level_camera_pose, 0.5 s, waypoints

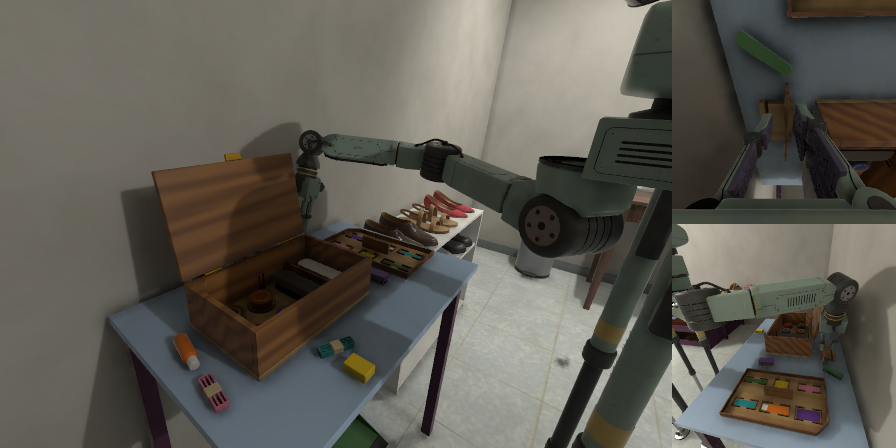R -109 349 887, -18 96 -22, 78 1 -63, 28. Base. Camera 456, 1 36 93, 100 -3 0
R473587472482596478578501437028 B500500500

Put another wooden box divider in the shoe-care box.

R470601467482596479578500437028
